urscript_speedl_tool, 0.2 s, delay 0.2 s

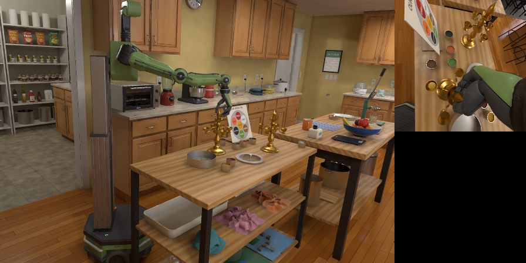R 167 368 1859, -53 85 -6, 84 53 7, 26, tips 15 25 124, 24 64 125, 7 68 126, -11 43 56. Base. Camera 640, 1 26 97, 100 -5 0

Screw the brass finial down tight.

speedl(in_tool([-0.002, 0.000, 0.000, 0.04, 0.78, 1.18]), a=5)
rq_move(223)
set_thumb([0.000, 0.000, 0.000])
set_index([0.000, 0.000, 0.000])
set_middle([0.000, 0.000, 0.000])
set_ring([0.000, 0.000, 0.000])
set_base([0.000, 0.000, 0.00])
